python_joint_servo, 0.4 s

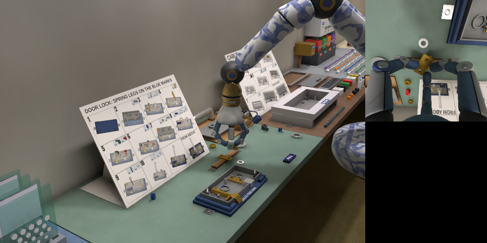R joints -22 42 -3 94 3 43 -36, 535 173 874, 1 1 -100, 59 81 1, 20, tips 0 -24 133, 13 9 131, -11 9 132. Torso joints 549. Base. Camera 143 1299 1426, 42 -83 -36, -90 -44 -2
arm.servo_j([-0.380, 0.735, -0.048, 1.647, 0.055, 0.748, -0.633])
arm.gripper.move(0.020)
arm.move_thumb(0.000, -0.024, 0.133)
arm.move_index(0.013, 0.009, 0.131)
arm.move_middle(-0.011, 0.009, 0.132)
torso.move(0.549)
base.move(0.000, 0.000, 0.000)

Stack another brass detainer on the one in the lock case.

arm.servo_j([-0.630, 0.736, -0.268, 1.681, 0.295, 0.745, 0.126])
arm.gripper.move(0.005)
arm.move_thumb(0.000, -0.020, 0.131)
arm.move_index(0.014, 0.007, 0.132)
arm.move_middle(-0.011, 0.003, 0.131)
